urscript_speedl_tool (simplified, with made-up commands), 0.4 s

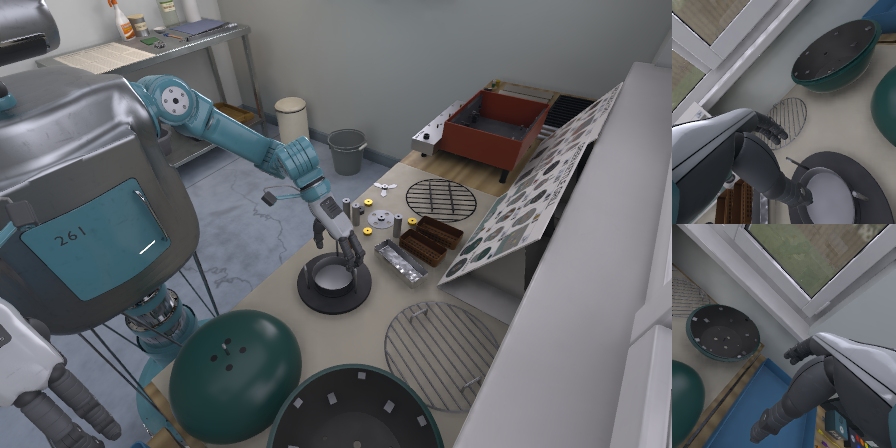R -283 351 131, 0 100 0, 78 0 -62, 96, tips 15 -12 123, 21 106 124, 4 106 125. L -29 552 490, -1 100 -1, -75 0 66, 79, tips 15 1 124, 24 -91 125, 6 -93 125. Base. Camera 1492, -4 68 73, 100 5 0

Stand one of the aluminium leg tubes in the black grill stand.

right: speedl(in_tool([0.000, 0.000, 0.000, 0.00, 0.00, 0.00]), a=5)
right: rq_move(0)
right: set_thumb([0.000, 0.000, 0.000])
right: set_index([0.000, 0.000, 0.000])
right: set_middle([0.000, 0.000, 0.000])
left: speedl(in_tool([-0.188, 0.115, 0.005, -0.03, -0.02, 1.05]), a=5)
left: rq_move(140)
left: set_thumb([0.000, -0.039, 0.001])
left: set_index([0.000, 0.023, 0.000])
left: set_middle([0.000, 0.039, 0.000])
set_base([0.000, 0.000, 0.000])
